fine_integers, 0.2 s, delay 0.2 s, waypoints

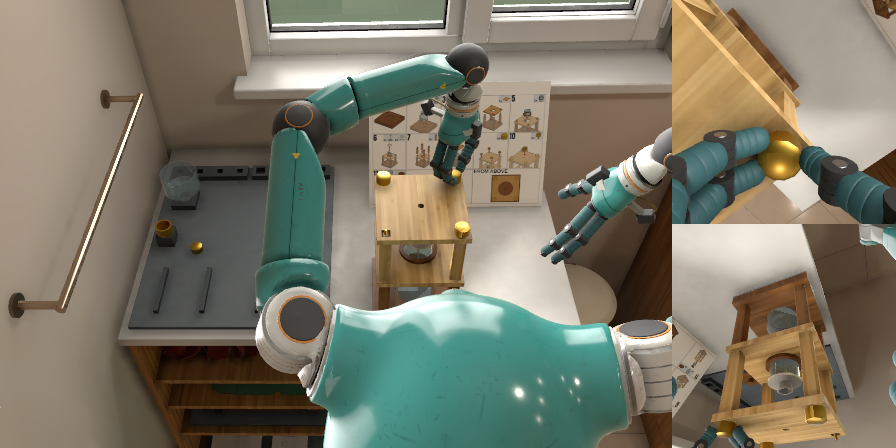R 328 -171 1133, 14 53 -84, -97 24 0, 126, tips 0 -75 146, 12 74 147, -12 74 147. L 471 3 1108, -2 -1 -100, 78 -62 -1, 19, tips 0 18 145, 12 -17 146, -12 -19 147. Base. Camera -471 96 1971, 67 10 -74, 11 -99 -4
32761,-17142,113300,-16282,20819,4785,12610,0,-7490,14558,1152,7365,14673,-1151,7365,14673,47052,342,110809,28262,13635,-301,1852,0,1778,14483,1151,-1696,14587,-1151,-1872,14660,0,0,0

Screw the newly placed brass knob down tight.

32769,-17080,113367,-16272,20801,4765,12610,0,-7487,14559,1151,7360,14675,-1151,7360,14675,47006,151,110801,31403,222,-212,381,0,553,14030,1152,-644,14205,-1152,-733,14308,0,-45,-4
